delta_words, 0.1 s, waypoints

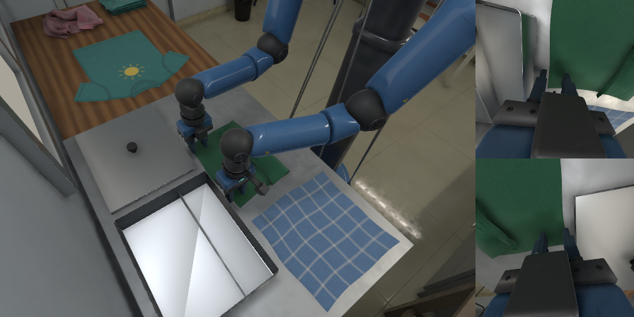R -113 708 559, 1 100 0, -81 1 -59, 32. L 7 707 386, 0 100 0, 81 0 59, 32. Base. Camera 729, 2 81 58, 100 -2 0

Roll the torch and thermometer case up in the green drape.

R right 1 down 11 tipaway 0 L right 1 down 11 away 1 tipaway 0 B500500500
